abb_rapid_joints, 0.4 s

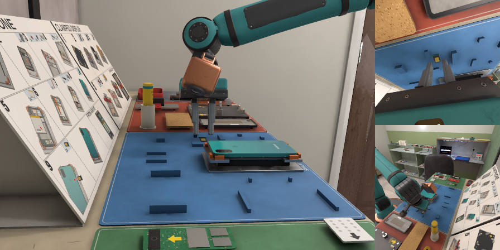R joints 14 2 107 21 77 -110, 645 -61 26, 0 36 -93, -100 -1 0, 24. Camera 751 679 240, -9 -96 -26, -100 8 3
MoveAbsJ [13.6,2.0,106.8,21.0,77.3,-109.9], vmax, fine, tool0;
g_MoveTo 24.1;

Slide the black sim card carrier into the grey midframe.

MoveAbsJ [13.6,2.2,107.7,21.1,76.3,-110.3], vmax, fine, tool0;
